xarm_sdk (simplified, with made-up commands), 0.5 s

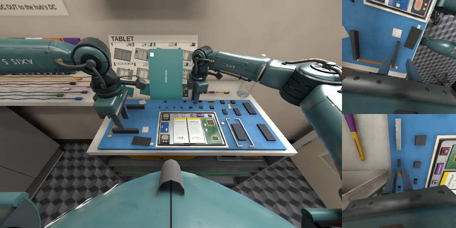R 564 -119 26, 1 -1 -100, -98 -21 -1, 17. L 365 162 92, 0 0 -100, -100 -1 0, 39. Base. Head 0 46. Camera 110 0 389, 70 0 -72, 0 -100 0
right.set_servo_cartesian([563.7, -119.4, 25.9, -179.5, -0.6, -77.9])
right.set_gripper_position(129)
left.set_servo_cartesian([365.0, 162.4, 92.5, -179.9, -0.1, -89.2])
left.set_gripper_position(301)
base.move(0.0, 0.0, 0.0)
head.move(0.0, 45.8)

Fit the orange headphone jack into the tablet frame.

right.set_servo_cartesian([563.2, -119.3, 35.7, -179.5, -0.6, -77.6])
right.set_gripper_position(0)
left.set_servo_cartesian([364.9, 162.4, 92.5, -179.9, -0.1, -89.2])
base.move(0.2, 0.0, 0.0)
